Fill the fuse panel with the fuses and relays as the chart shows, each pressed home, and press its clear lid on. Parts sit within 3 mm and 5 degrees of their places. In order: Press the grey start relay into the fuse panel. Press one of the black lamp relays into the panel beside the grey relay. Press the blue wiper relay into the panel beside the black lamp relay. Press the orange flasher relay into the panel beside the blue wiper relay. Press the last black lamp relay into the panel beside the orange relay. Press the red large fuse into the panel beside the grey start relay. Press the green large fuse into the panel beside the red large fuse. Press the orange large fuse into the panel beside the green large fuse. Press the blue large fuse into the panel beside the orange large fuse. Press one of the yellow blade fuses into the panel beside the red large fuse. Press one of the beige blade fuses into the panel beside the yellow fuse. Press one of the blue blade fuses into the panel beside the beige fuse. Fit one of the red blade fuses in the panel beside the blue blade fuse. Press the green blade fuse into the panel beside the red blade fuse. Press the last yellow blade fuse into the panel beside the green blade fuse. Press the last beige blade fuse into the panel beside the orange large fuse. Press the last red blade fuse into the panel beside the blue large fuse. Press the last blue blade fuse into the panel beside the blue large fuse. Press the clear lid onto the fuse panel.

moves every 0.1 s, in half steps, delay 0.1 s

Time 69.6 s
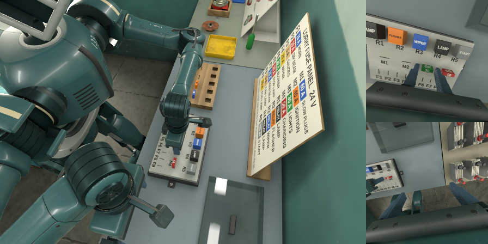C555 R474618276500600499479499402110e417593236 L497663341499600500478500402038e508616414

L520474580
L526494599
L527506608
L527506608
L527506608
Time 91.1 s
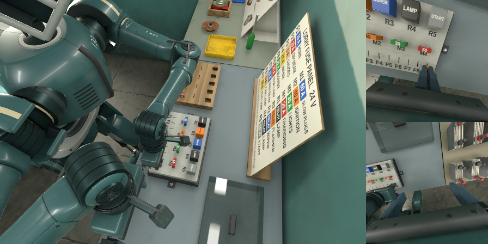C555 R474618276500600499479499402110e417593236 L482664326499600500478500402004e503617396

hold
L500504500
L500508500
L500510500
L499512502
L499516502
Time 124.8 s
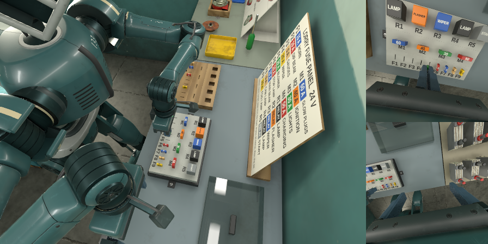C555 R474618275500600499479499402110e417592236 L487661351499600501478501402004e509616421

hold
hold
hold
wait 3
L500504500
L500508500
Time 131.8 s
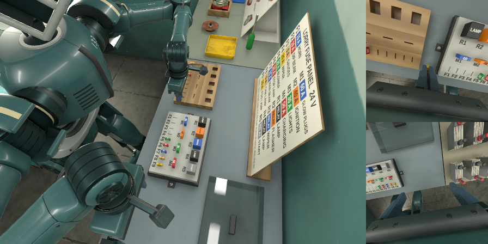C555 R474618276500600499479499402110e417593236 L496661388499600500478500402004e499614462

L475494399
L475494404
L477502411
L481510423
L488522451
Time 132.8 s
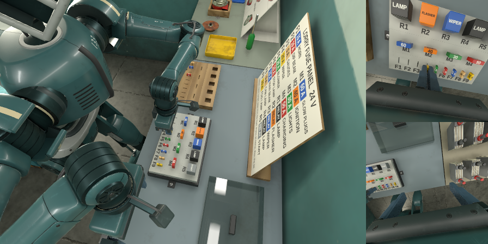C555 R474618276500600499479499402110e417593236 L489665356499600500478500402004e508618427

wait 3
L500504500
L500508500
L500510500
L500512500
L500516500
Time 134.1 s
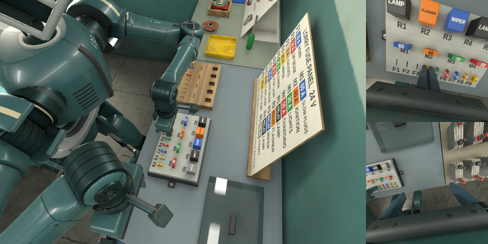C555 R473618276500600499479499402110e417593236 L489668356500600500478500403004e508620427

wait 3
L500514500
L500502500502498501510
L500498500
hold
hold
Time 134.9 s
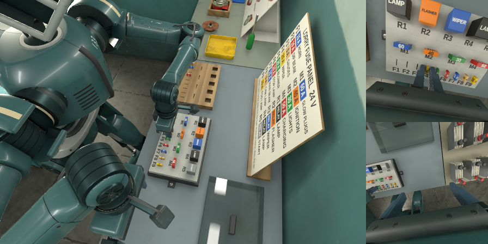C555 R474618275500600499479499402110e417593236 L489668356499600501479501402014e508620427

L500496500
L500482500
L502468507
L509464535
L518468568
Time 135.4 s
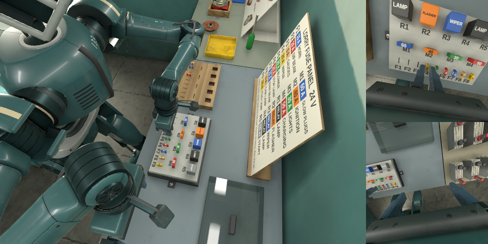C555 R474618276500600499479499402110e417593236 L489664357500600500478500402014e508618427

L525482596
L529498608
L529504613
L528504612
L528504612
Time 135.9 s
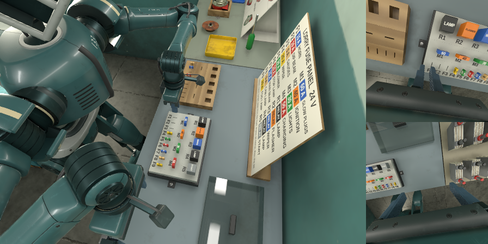C555 R474618276500600499479499402110e417593236 L495660381500600500479500402014e503614454

L529506613
L529506613
L529504613
L529504613
L529504613
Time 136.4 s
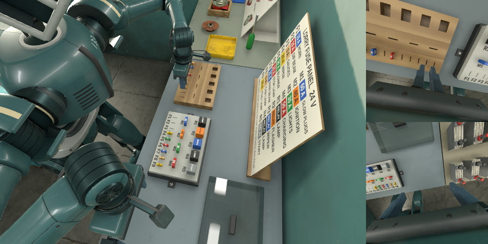C555 R474618276500600499479499402110e417593236 L502661411500600499479499402014e483610483

L528504612
L528504612
L527506608
L526510599
L518518568
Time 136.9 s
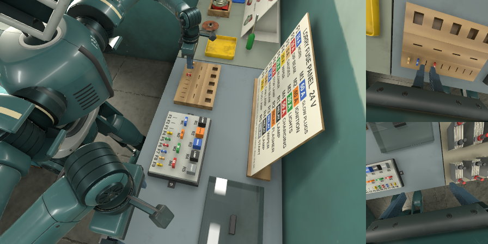C555 R474618276500600499479499402110e417593236 L508662441500600499479499402014e460604497

L508526537
L504518512
hold
L500500500
hold
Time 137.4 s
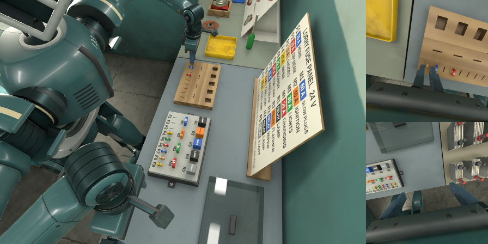C555 R474618276500600499479499402110e417593236 L511666451500600499479499402014e455603499

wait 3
L500508500
L501516498
L501520498
L500518500
hold
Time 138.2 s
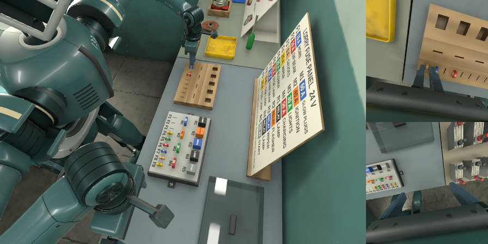C555 R474618276500600499479499402110e417593236 L511668450500600499479499402014e456603499

L500504500
hold
L500500500500502500486
hold
hold
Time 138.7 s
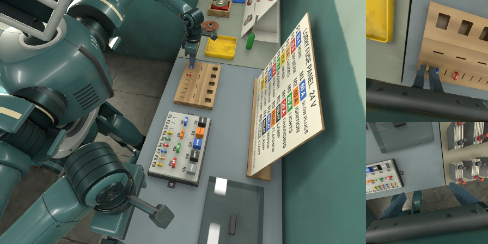C555 R474618276500600499479499402110e417593236 L511670451500600499478499402008e456603499

hold
L500492500
L500474500
L497456490
L493446472
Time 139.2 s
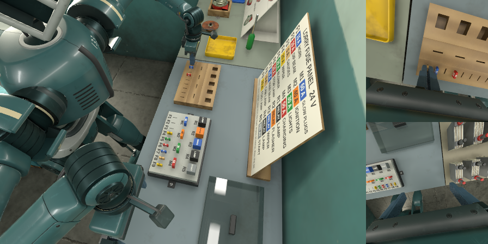C555 R474618276500600499479499402110e417593236 L511667451500600499478499402004e455603499

L487456442
L479478412
L473494392e576514466
L472500388
L472498388
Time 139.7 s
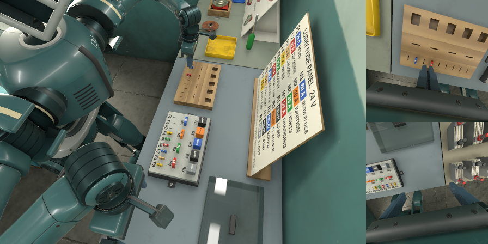C555 R474618276500600499479499402110e417593236 L507659433500600500478500402004e466605495

L471500387
L471500387
L471500387
L472500388
L472500388
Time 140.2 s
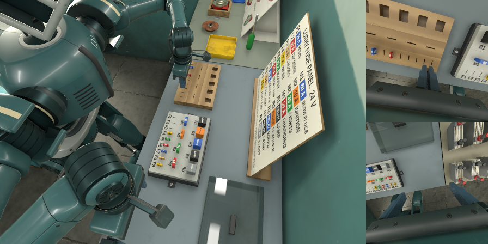C555 R474618276500600499479499402110e417593236 L500659403500600500478500403004e490611476

L471500387e564510387
L471498387e554504381
L472502390
L473508397
L479518422
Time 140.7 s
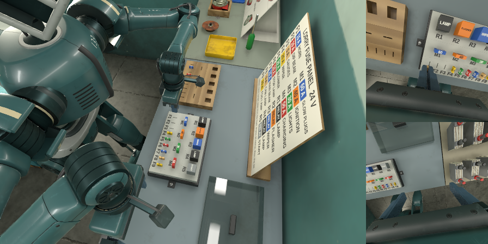C555 R474618276500600499479499402110e417592236 L493659373499600501478501402004e506614445

L488528457
L497528484
L499516497
hold
hold
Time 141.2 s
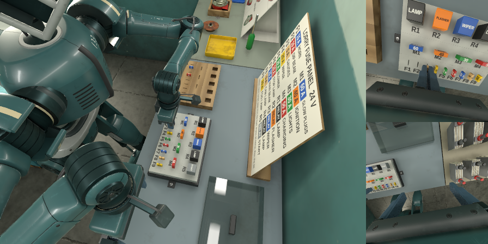C555 R474618276500600499479499402110e417592236 L490665362500600501478500402004e508618433

hold
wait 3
L500502500
L500506500
L500510500500498500500
L500512500
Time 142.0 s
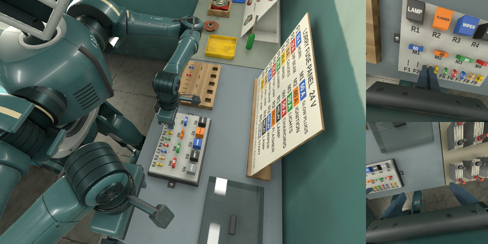C555 R474618276500600499479499402110e417592236 L490665362500600500478500402004e508618433

L500516500
L500522500
L500530500
L500536500
hold
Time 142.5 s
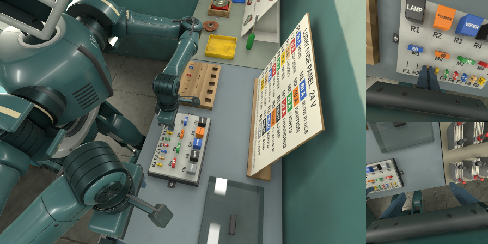C555 R473618276500600499479499402110e417592236 L490668362500600500478500402004e507619434

hold
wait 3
L500514500
L500502500500500500510
L500500500
L500498500
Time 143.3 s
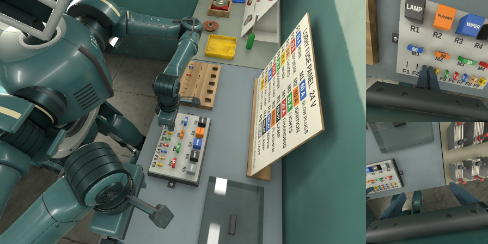C555 R474618275500600499479499402110e417593236 L490668362500600501478500402004e507619434

hold
L500496500
L500482500
L502468507
L509464535
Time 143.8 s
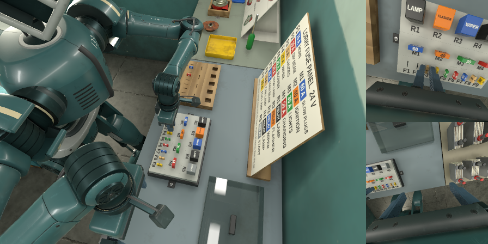C555 R474618276500600499479499402110e417592236 L490666362500600500478500402014e508618434

L517470570
L525486596
L529498608
L528506610
L528506612
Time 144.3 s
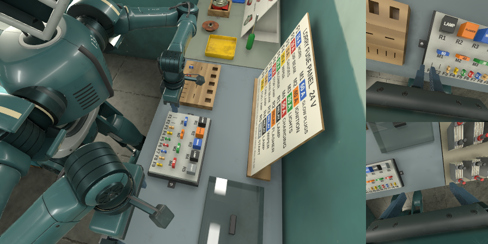C555 R474618276500600499479499402110e417592236 L495660381500600500478500402014e503614454

L529506613
L529506613
L528506612502500501500
L528506612
L529508608
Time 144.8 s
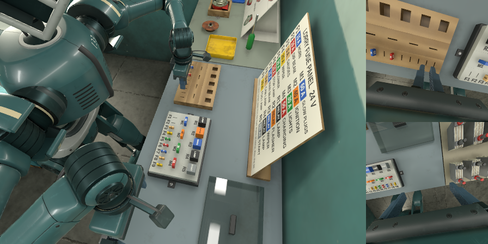C555 R474618276500600499479499402110e417592236 L501661411500600499478499402014e483610483

L524510598
L518518568
L509526535
L503520514
hold
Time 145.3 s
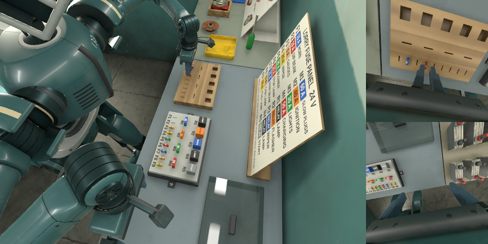C555 R474618276500600499479499402110e417592236 L506665432500600499478499402014e466606494

hold
hold
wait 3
L500508500
L500516500
L500518500
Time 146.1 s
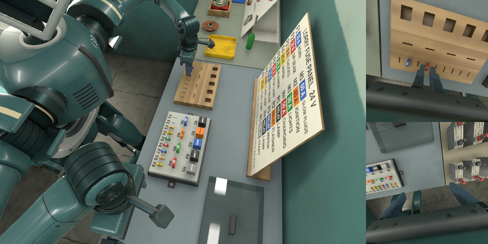C555 R474618276500600499479499402110e417592236 L507667432500600500478500402014e466607494

L501516498
L501510498499500502500
L500504500
hold
L500500500500500500486
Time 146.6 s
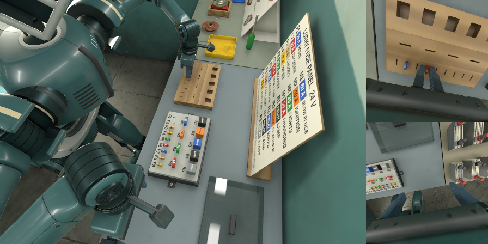C555 R474618276500600499479499402110e417592236 L507670432499600500479499402014e467608494

hold
hold
hold
L500498500
L500484500
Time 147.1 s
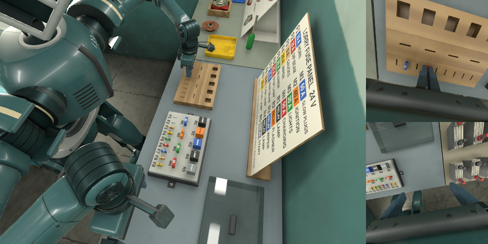C555 R474618276500600499479499402110e417592236 L507670432499600500479499402004e467608494

L498470495
L492462469
L484464437
L479476412e572508454
L475488398e583514441
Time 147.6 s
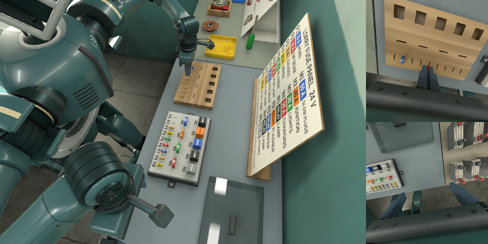C555 R474618276500600499479499402110e417592236 L505663426499600500478499402004e471608492

L474492395
L472494394
L473494392
L473494392
L472494394
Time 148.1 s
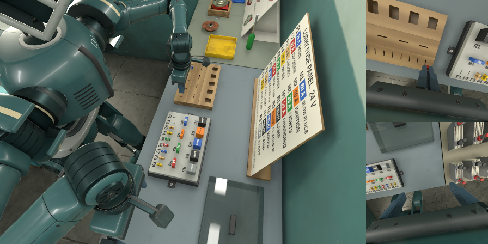C555 R474618276500600499479499402110e417593236 L499660398499600500478500402004e493613471

L472496394499500497500
L474502401
L478508413
L486520444
L494530476
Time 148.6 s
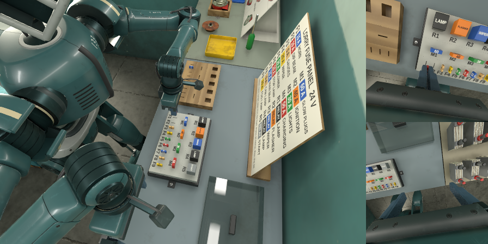C555 R474618275500600499479499402110e417593236 L492660371500600501478501402004e506616443

L498522495
hold
hold
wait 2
L500500500
hold
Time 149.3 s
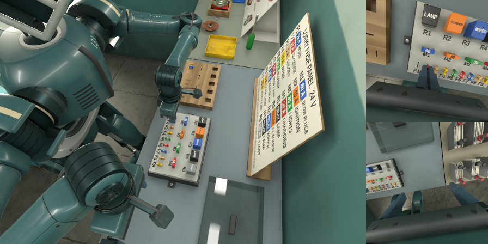C555 R474618276500600499479499402110e417593236 L492664368500600500478500402004e507618440

hold
L500504500
L500506500
L500510500
L500512500
L500516500
L500522500
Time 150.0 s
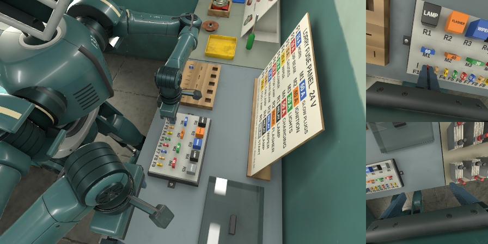C555 R474618276500600499479499402110e417593236 L492666368500600500478500402004e506619440

L500530500
L500534500
L500530500
hold
hold
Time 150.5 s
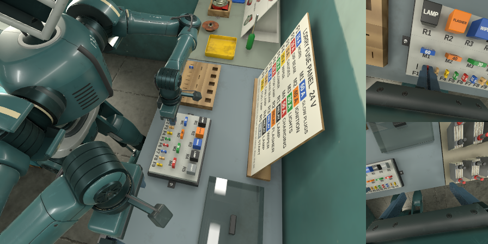C555 R473618276500600499479499402110e417592236 L492667368500600500478500402004e506620440

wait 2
L500516500
L500502500499500502510
L500498500
L500498500500500500500
hold
